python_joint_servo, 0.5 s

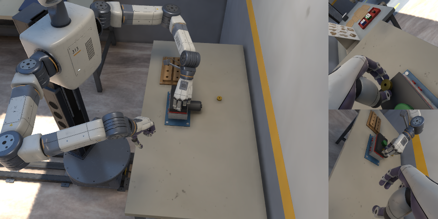R joints 91 61 -82 102 114 -65 -59, 538 -212 230, 26 1 -97, -4 100 0, 46, tips 15 16 124, 24 77 125, 6 77 126, -10 40 66, -22 39 59. L joints 77 43 -84 95 100 -56 -34, 546 95 109, 0 0 -100, -18 98 0, 17, tips 14 -30 124, 23 -64 125, 6 -61 125, -10 -43 56, -22 -42 51. Torso joints 721. Base. Camera 877 -721 1144, -28 57 -77, 89 45 0
right.servo_j([1.580, 1.057, -1.432, 1.775, 1.983, -1.131, -1.033])
right.gripper.move(0.046)
right.move_thumb(0.015, 0.016, 0.124)
right.move_index(0.024, 0.077, 0.125)
right.move_middle(0.006, 0.077, 0.126)
right.move_ring(-0.010, 0.040, 0.066)
right.move_little(-0.022, 0.039, 0.059)
left.servo_j([1.351, 0.742, -1.464, 1.654, 1.749, -0.981, -0.591])
left.gripper.move(0.017)
left.move_thumb(0.014, -0.030, 0.124)
left.move_index(0.023, -0.064, 0.125)
left.move_middle(0.006, -0.061, 0.125)
left.move_ring(-0.010, -0.043, 0.056)
left.move_little(-0.022, -0.042, 0.051)
torso.move(0.721)
base.move(0.000, 0.000, 0.000)

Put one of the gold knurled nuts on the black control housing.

right.servo_j([1.583, 1.057, -1.431, 1.780, 1.981, -1.131, -1.028])
right.move_index(0.024, 0.078, 0.125)
right.move_little(-0.021, 0.039, 0.059)
left.servo_j([1.352, 0.513, -1.408, 1.277, 2.016, -1.502, -1.485])
left.gripper.move(0.003)
left.move_thumb(0.018, -0.044, 0.120)
left.move_index(0.022, -0.055, 0.123)
left.move_middle(0.006, -0.056, 0.123)
left.move_ring(-0.010, -0.044, 0.056)
left.move_little(-0.021, -0.042, 0.051)
